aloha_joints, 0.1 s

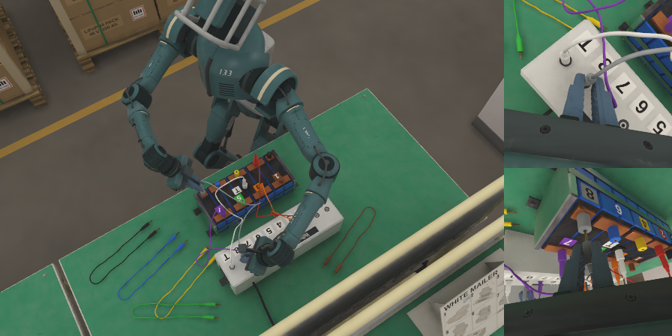R joints 75 -6 -69 66 94 -82 -53, 421 187 165, -29 50 -82, -86 -51 -1, 10. L joints 81 71 -79 61 -59 84 99, 502 477 158, 20 -53 -82, -93 -35 0, 10. Torso joints 369. Base. Camera 776 837 1617, -32 -34 -88, -67 74 -4
[1.405, 1.242, -1.377, 1.073, -1.037, 1.469, 1.728, 0.09, 1.307, -0.105, -1.200, 1.158, 1.646, -1.435, -0.920, 0.09, 0.369, 0.000, 0.000, 0.000]

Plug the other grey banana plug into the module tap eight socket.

[1.394, 1.239, -1.379, 1.066, -1.033, 1.460, 1.718, 0.00, 1.299, -0.106, -1.204, 1.153, 1.640, -1.429, -0.925, 0.00, 0.369, 0.000, 0.000, 0.000]
